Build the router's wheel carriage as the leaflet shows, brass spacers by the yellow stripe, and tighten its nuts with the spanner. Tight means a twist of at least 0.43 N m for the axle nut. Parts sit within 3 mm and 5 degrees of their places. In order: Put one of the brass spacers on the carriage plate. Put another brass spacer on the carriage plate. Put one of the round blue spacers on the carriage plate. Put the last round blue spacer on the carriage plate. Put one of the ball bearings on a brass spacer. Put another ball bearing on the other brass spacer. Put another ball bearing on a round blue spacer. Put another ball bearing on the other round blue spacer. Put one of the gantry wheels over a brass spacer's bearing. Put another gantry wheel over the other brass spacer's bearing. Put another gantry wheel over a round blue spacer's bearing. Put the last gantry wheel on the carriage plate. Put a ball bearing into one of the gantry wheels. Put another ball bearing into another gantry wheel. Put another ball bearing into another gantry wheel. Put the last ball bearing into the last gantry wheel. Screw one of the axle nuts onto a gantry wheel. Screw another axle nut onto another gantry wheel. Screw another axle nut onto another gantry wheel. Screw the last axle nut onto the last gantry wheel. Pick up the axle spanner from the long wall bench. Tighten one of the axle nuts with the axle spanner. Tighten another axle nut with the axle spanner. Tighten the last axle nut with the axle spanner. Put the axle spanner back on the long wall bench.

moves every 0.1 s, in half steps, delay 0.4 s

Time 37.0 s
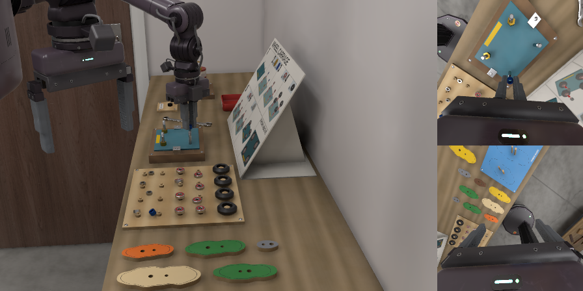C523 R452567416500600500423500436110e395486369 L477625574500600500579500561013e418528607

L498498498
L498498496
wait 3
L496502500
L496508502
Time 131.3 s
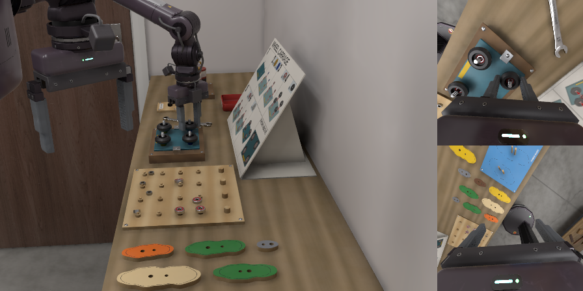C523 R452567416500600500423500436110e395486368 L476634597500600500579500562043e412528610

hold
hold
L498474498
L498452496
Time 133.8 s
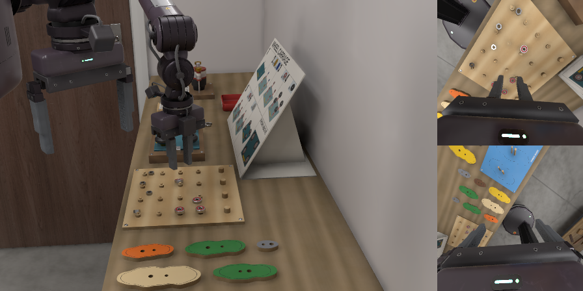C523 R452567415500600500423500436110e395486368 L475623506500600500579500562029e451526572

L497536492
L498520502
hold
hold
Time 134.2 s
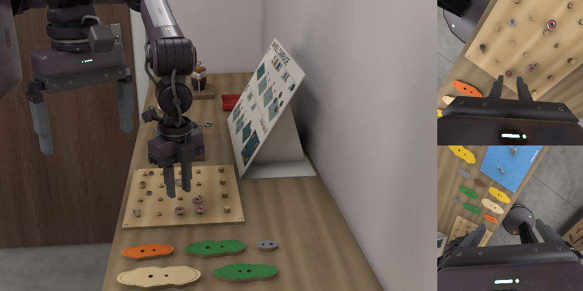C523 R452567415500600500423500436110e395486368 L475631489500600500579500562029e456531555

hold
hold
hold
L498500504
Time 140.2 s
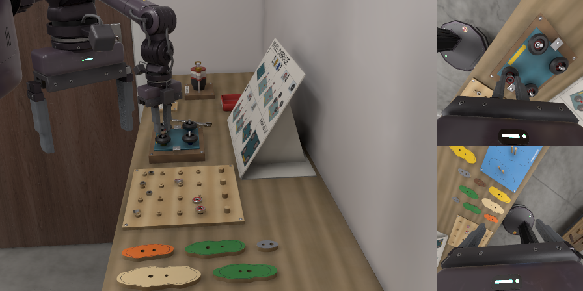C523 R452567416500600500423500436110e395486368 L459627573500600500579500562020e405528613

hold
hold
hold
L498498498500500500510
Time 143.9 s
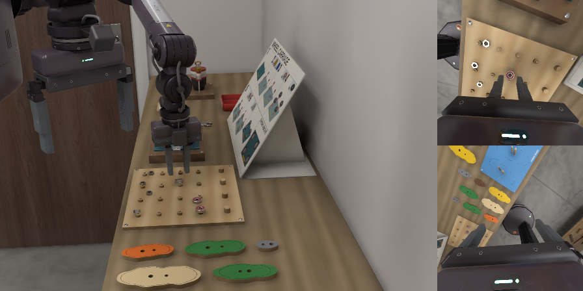C523 R452567415500600500423500436110e395487369 L473635526500600500596500526028e444530584

L496512500e505500492
L496526500
L498530502
L498524502
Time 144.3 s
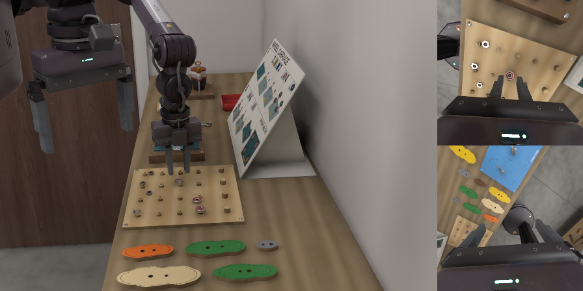C523 R452567415500600500423500436110e395487369 L473635526500600500597500526028e444530584

L498512500
hold
L498498500
L498498500500500500489
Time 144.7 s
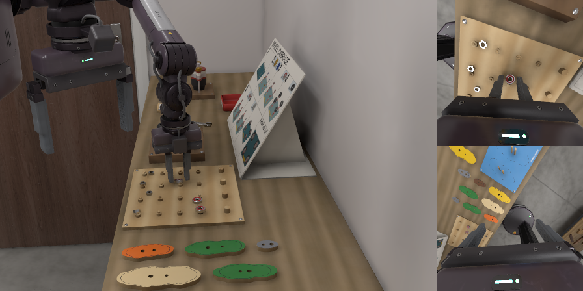C523 R452567415500600500423500436110e395486369 L472641526500600500597500526028e445532583

hold
hold
hold
hold
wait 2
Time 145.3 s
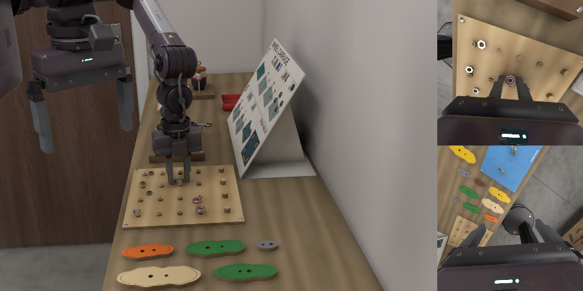C523 R452567415500600500423500436110e395486369 L472642526500600500597500526028e445533582

hold
L496498502
L496498504
L496498506
L496498506
L498498506
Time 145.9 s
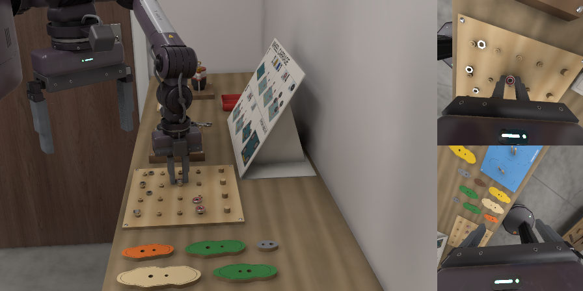C523 R452567415500600500423500436110e395486369 L472642526500600500597500526021e445533582

L498500506500500500510
L498500504500500500508
hold
hold
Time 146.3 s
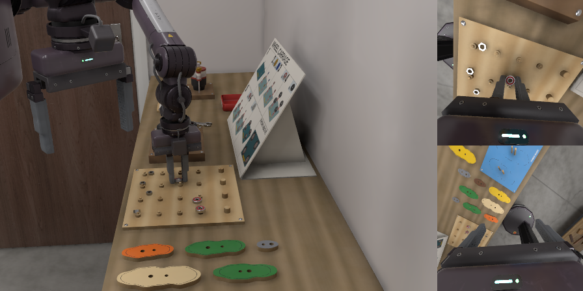C523 R452567415500600500423500436110e395486369 L472642527500600500597500526021e444532583

hold
hold
hold
hold
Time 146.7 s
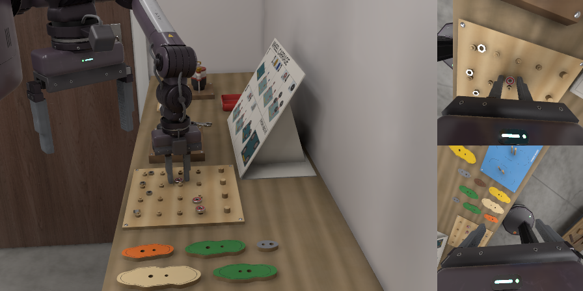C523 R452567415500600500423500436110e395486369 L472642528500600500597500525031e444532584

L498498500
L498496498500500500485
hold
hold
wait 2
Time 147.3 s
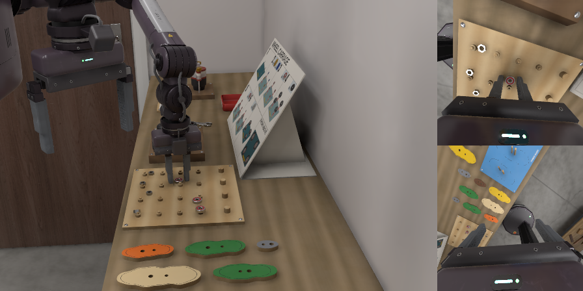C523 R452567415500600500423500436110e395486369 L472642528500600500597500526022e444532584

hold
L498474502
L498446504
L495424516
L490418535
L484430563e453464551
L480452588e436472565
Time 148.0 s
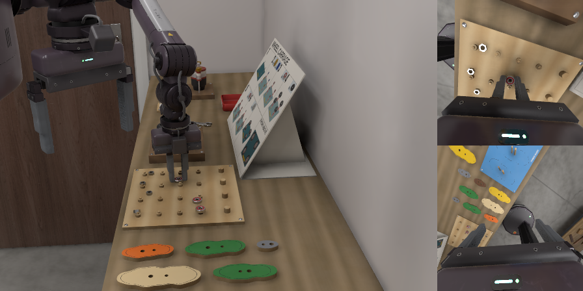C523 R452567415500600500423500436110e395486369 L472639527500600500597500526020e444531584

L477476602e425490567
L476492610e418504562
L474498610500500500500e416508554
L475498608
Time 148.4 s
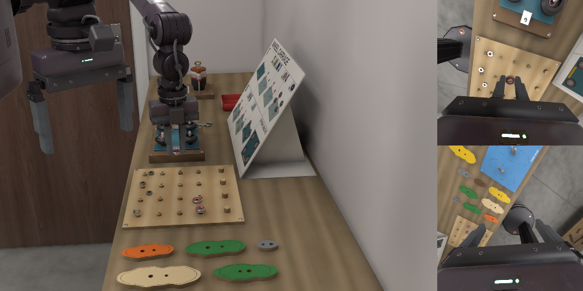C523 R452567415500600500423500436110e395486368 L471623535500600500597500526020e436524593

L476500610
L476500610
L477500604
L479504596
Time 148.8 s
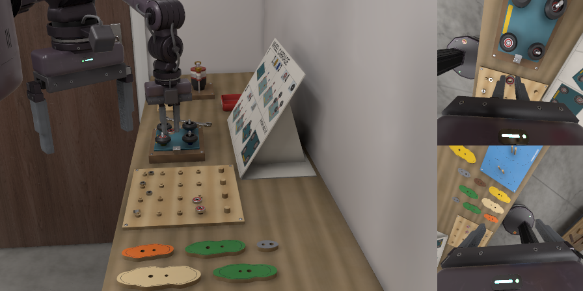C523 R452567416500600500423500436110e395486369 L466620558500600500597500525020e418523607

L481508579
L484512559
L490516533
L497516514
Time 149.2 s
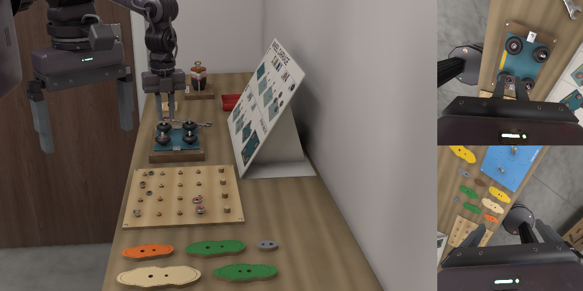C523 R452567416500600500423500436110e395486369 L461620582500600499597500526020e399527614

L498508504
hold
L498498496
hold
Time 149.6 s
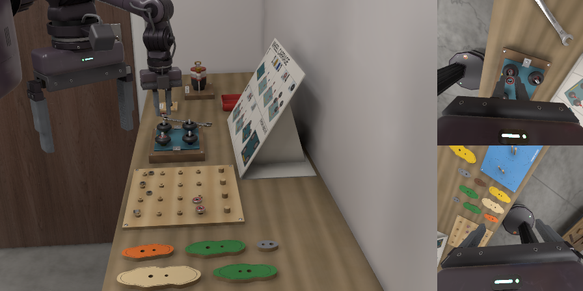C523 R452567416500600500423500436110e395486369 L458623596500600499597500526020e391529616

hold
hold
L498498496
hold
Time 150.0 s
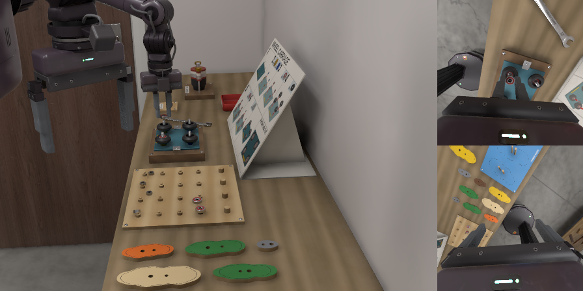C523 R452567416500600500423500436110e395486369 L458625597500600500597500526020e392529615

hold
L498498498
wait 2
L498502500
L496506500
L496508500
L498510500
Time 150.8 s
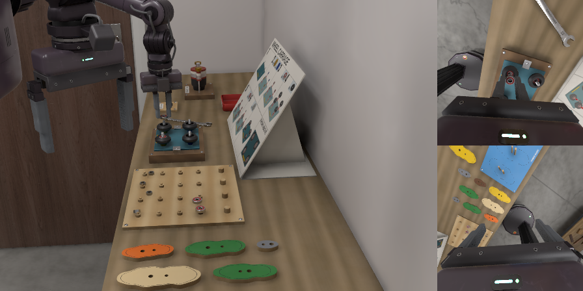C523 R452567416500600500423500436110e395486369 L458625596500600500597500526020e392529615

L498514498
L498516498
L498514498
L498508498
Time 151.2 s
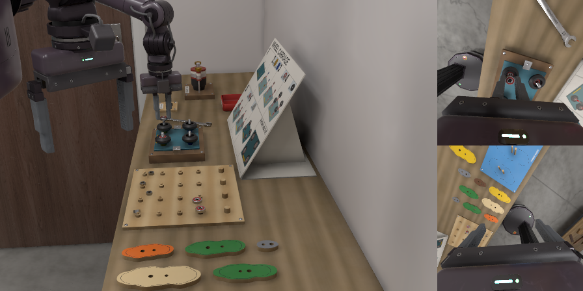C523 R452567416500600500423500436110e395486369 L457626596500600500597500526020e392529615

hold
hold
hold
L498498498500500500510
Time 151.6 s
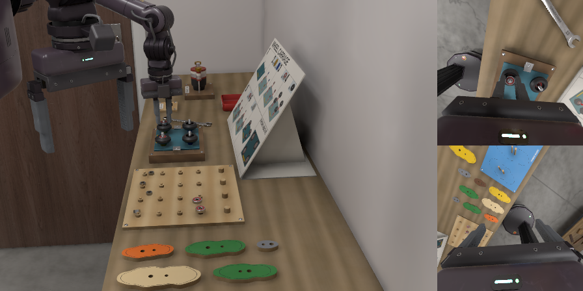C523 R452567416500600500423500436110e395486369 L457630596500600500597500526020e393529615

L498498498500500500508
hold
hold
hold
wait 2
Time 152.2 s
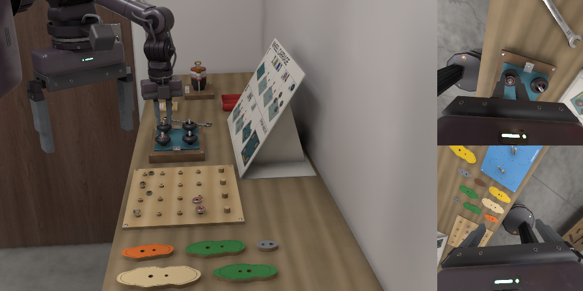C523 R452567416500600500423500436110e395486369 L458630596500600500597500526020e393529615

hold
L500478496
L501460486500498500500
L511460455500494500500
L519472423500492500500
L525484398502490500500
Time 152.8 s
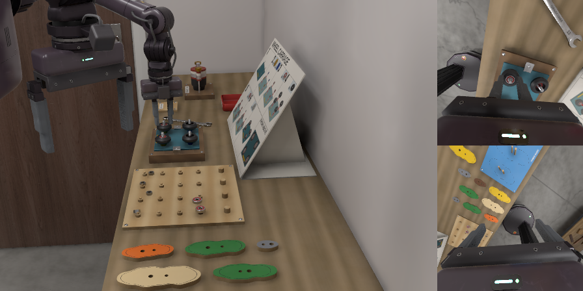C523 R452567416500600500423500436110e395486369 L457630596500600500597500526028e393529615

Re502498502 L528494386500488500500e589482476
L530498382500488500500
L528496386500488500500
L526498384500488500500
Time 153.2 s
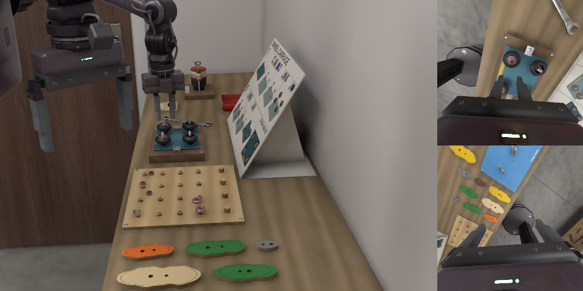C523 R451567416500600500423500436110e395486369 L461623585500600500595500530028e397528615

L528498384498488500500e596494437
L528498384498488500500e593494427
L530498384500488498500e585498424
L530498384500488498500e580502414
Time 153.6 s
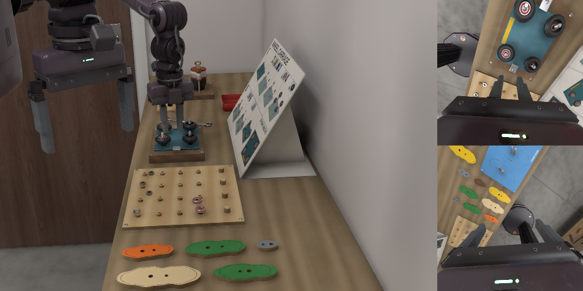C523 R452567416500600500423500436110e395486369 L468622559500600500592500539028e417525608

L528498384500488500500
L528498384498488500500
L528502386498488500500
L528506388500488498500
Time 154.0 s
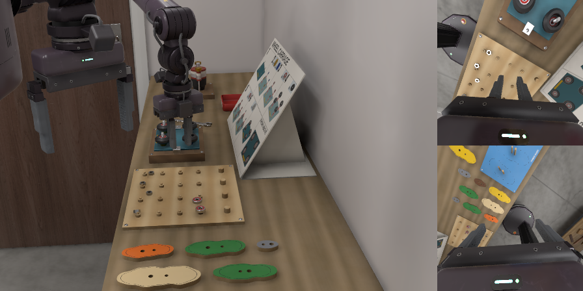C523 R452567416500600500423500436110e395486369 L475622533500600501588500547028e437524593

L527516392500488498500e537516393
L522532412500490500500
L514546439500492500500
L506548468498494498500
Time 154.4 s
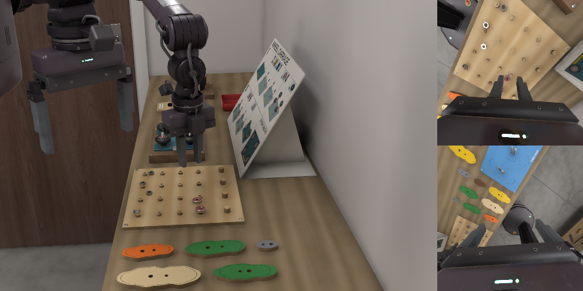C523 R452567415500600500423500436110e395485368 L482623508500600500584500555028e451526572

L501540492
L500522502
hold
hold
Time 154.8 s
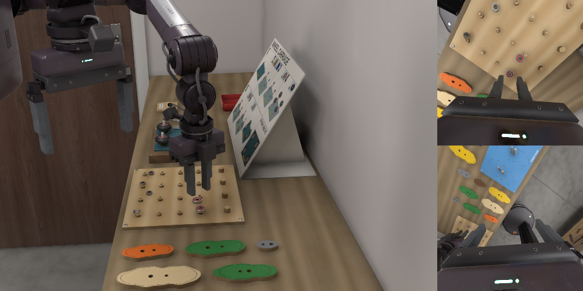C523 R452567415500600500423500436110e394486369 L486631490499600501579500561028e457531552

hold
hold
hold
L498500506
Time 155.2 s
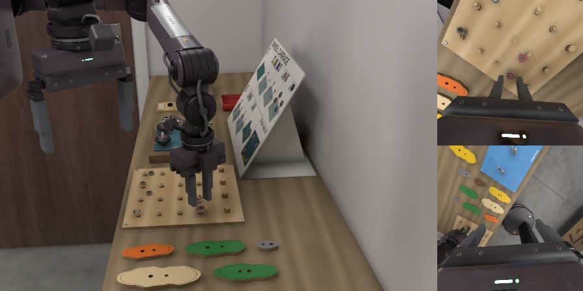C523 R452567416500600500423500436110e394486369 L486635490500600500579500561028e457535550

hold
L498498504
hold
L498498502
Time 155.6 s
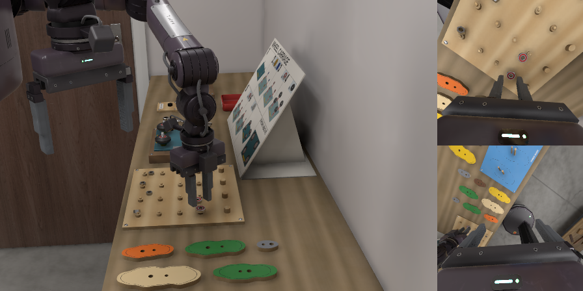C523 R452567415500600500423500436110e394486369 L486635489500600500579500561028e457535550

L498500502
L498510502
L496520502
L496520502
L498516502
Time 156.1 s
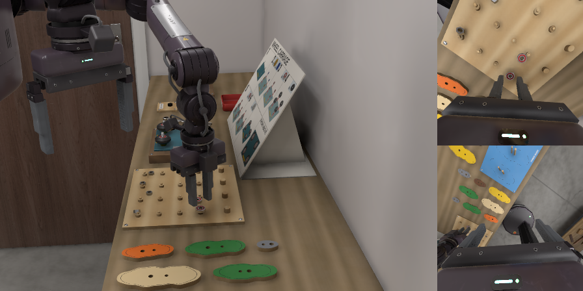C523 R452567415500600500423500436110e394486369 L486635490500600500579500561028e457535550

L498508502
hold
L498498502
L498498502500500500486
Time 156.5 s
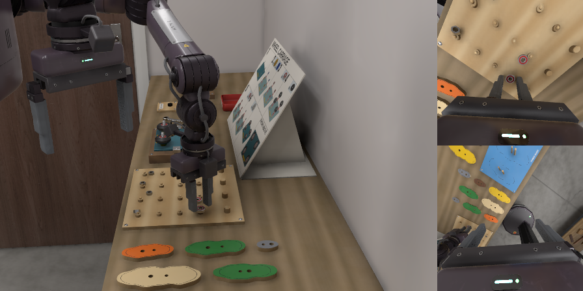C523 R452567415500600500423500436110e394486369 L486639490500600500579500561028e456537550

hold
hold
hold
hold
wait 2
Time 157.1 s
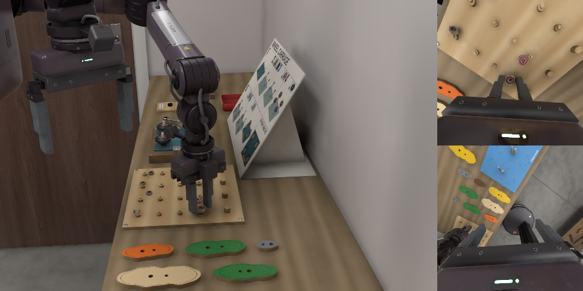C523 R452567415500600500423500436110e394486369 L486640490500600500579500561028e456538549

hold
L498472502
L498446506
L497428520e502458522
L493426539e499442536
Re506496502 L490438563e490440555
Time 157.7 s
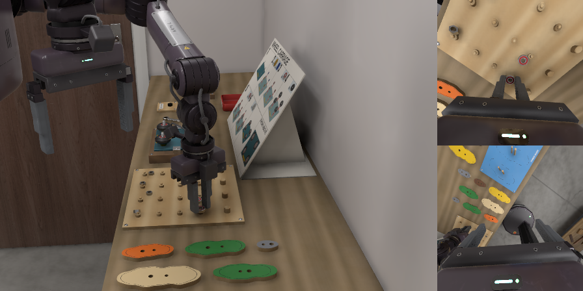C523 R452567415500600500423500436110e394486369 L486640490500600500579500561021e456538549

L488458589e479458576
L487476605e470476586
L486490613
L486498615
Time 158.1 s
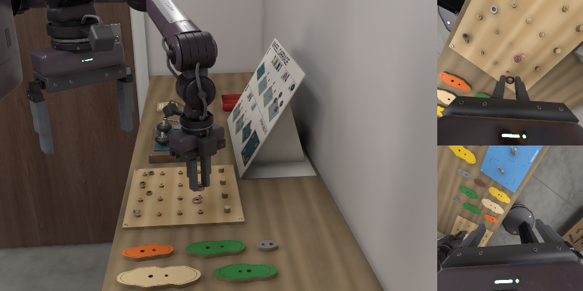C523 R452567415500600500423500436110e395486369 L486626494500600500579500561021e456528556

L486500615
L486500615
L486498615e444494566
L486498615e442492560
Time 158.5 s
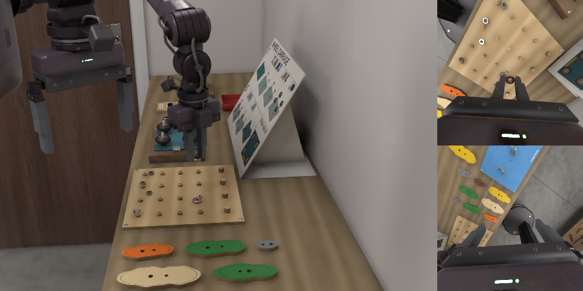C523 R452567415500600500423500436110e395486369 L484620515500600500579500561021e449521574

L486500611e440500556
L486502609e439510550
L487504601
L488508585
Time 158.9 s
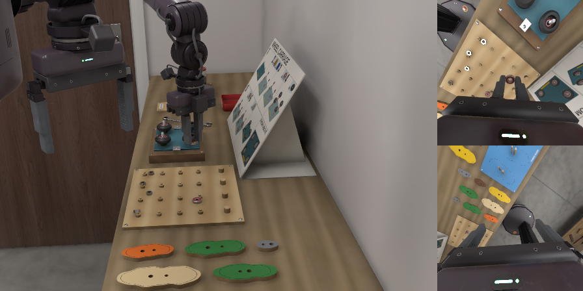C523 R452567416500600500423500436110e395486369 L481620541500600500579500561021e437521592

L490512565
L495516536
L497516512
L498510502
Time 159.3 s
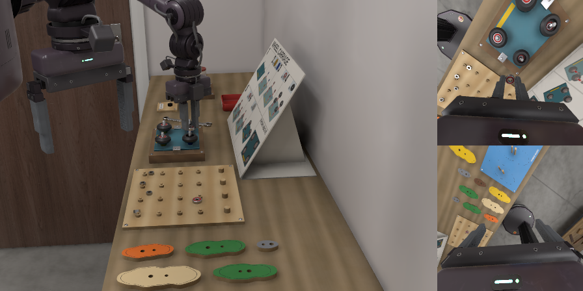C523 R452567416500600500423500436110e394487369 L478621565500600500579500561021e423522604

hold
hold
hold
hold
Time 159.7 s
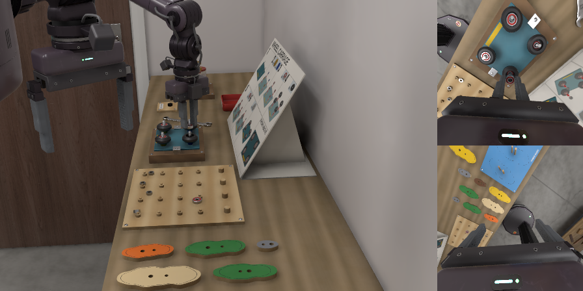C523 R452567416500600500423500436110e395486369 L477624574500600500579500561021e418524607

hold
L500498496
hold
hold
hold
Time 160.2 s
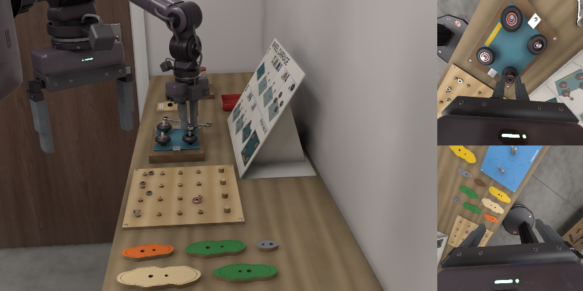C523 R452567416500600500423500436110e395486369 L477625574500600500579500561021e418524607

L496502500
L496506500
L498510500
L498510498
L498514498
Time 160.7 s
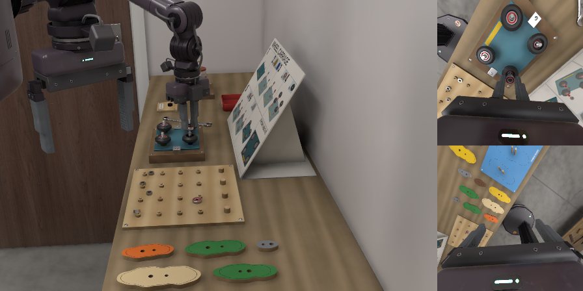C523 R452567416500600500423500436110e395486369 L477625574500600500579500561021e419524607

L498516498
L498514498
L498508500
L498504500
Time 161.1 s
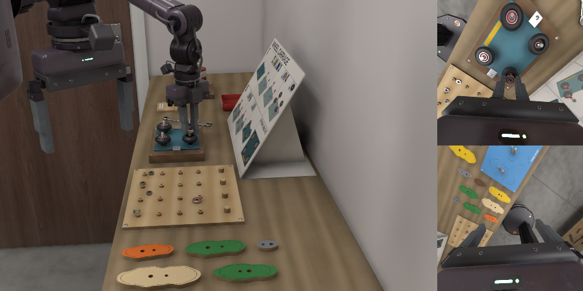C523 R452567416500600500423500436110e395486369 L477627574500600500579500561021e419525606

hold
hold
hold
L498498498500500500510
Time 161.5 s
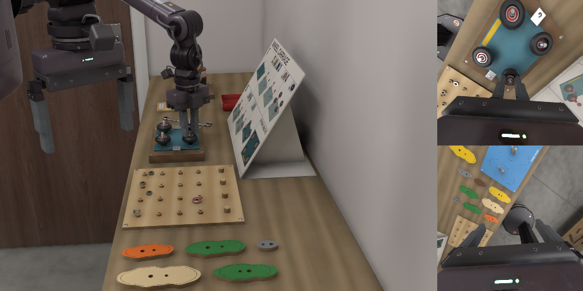C523 R452567416500600500423500436110e395486369 L477630574500600500579500561021e420526606

L498498498500500500507
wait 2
L496498500
hold
L498498500
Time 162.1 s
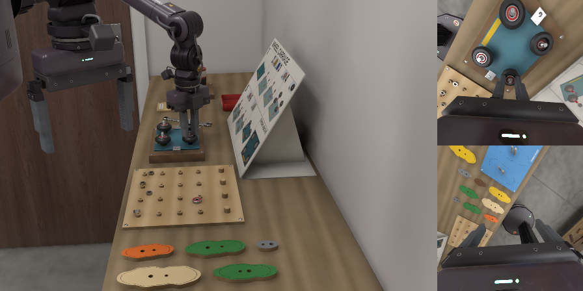C523 R452567416500600500423500436110e395486369 L477630574500600500579500561023e420526606

hold
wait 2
L498478494
L499458484500504500500
L503460456500512500500
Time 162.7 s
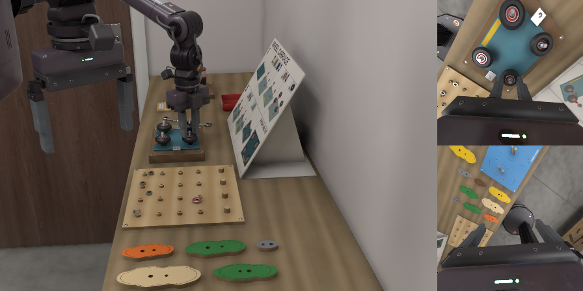C523 R452567416500600500423500436110e395486369 L477630574500600500579500561028e420526606

L505474421500522500500e542484473
L507484395500528500500e561484458
L510492381500532500500e574490441
L509498377500534500500e575496433
